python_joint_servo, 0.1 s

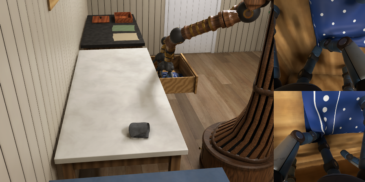R joints 26 56 -89 47 78 -60 -61, 806 -154 651, 4 28 -96, 16 95 28, 0, tips 0 -13 180, 115 0 177, 1 5 181, -115 0 177. L joints 9 67 -114 67 64 -62 143, 704 -11 653, 14 10 -99, -33 -93 -14, 0, tips 0 15 178, 116 0 177, -1 -4 179, -116 0 177. Torso joints 366. Base. Camera -151 1955 1689, 43 -77 -47, -87 -49 0
right.servo_j([0.448, 0.979, -1.545, 0.822, 1.363, -1.043, -1.062])
right.gripper.move(0.000)
right.move_thumb(0.000, -0.013, 0.180)
right.move_index(0.115, 0.000, 0.177)
right.move_middle(0.001, 0.005, 0.181)
right.move_ring(-0.115, 0.000, 0.177)
left.servo_j([0.164, 1.163, -1.993, 1.173, 1.120, -1.089, 2.489])
left.gripper.move(0.000)
left.move_thumb(0.000, 0.015, 0.178)
left.move_index(0.116, 0.000, 0.177)
left.move_middle(-0.001, -0.004, 0.179)
left.move_ring(-0.116, 0.000, 0.177)
torso.move(0.366)
base.move(0.000, 0.000, 0.000)

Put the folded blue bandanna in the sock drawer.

right.move_thumb(0.000, -0.013, 0.177)
right.move_index(0.128, 0.000, 0.170)
right.move_middle(0.000, 0.004, 0.178)
right.move_ring(-0.128, 0.000, 0.170)
left.move_thumb(0.000, 0.014, 0.177)
left.move_index(0.127, 0.000, 0.171)
left.move_middle(0.000, -0.004, 0.177)
left.move_ring(-0.128, 0.000, 0.171)
